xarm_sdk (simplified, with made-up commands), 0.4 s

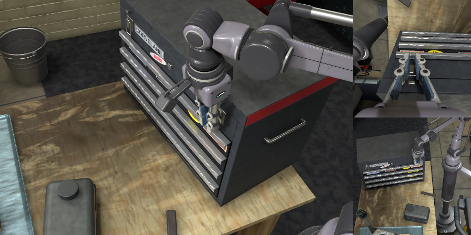R 317 -95 264, -11 -18 -98, 83 -56 1, 11. Camera 223 425 821, 20 -65 -73, -93 -36 7
arm.set_servo_cartesian([317.4, -94.8, 264.0, 179.6, 12.0, 55.9])
arm.set_gripper_position(91)

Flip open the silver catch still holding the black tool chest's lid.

arm.set_servo_cartesian([313.0, -100.9, 262.0, 179.8, 14.7, 55.9])
